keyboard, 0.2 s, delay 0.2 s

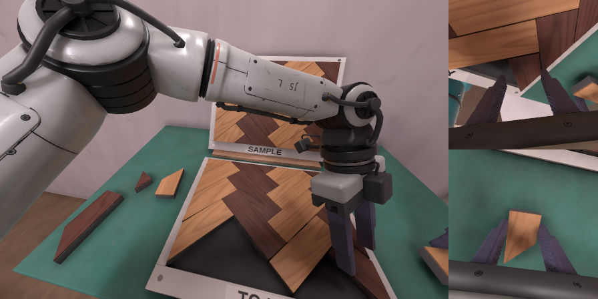R 420 322 90, 0 100 0, 14 0 99, 53. L 238 310 104, 25 87 -42, 86 0 50, 61. Base. Camera 375, 0 60 80, 100 0 0

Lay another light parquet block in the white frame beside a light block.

R> a18 r6 s2 e11 x10 L> a51 r3 w8 i3 e19 z10
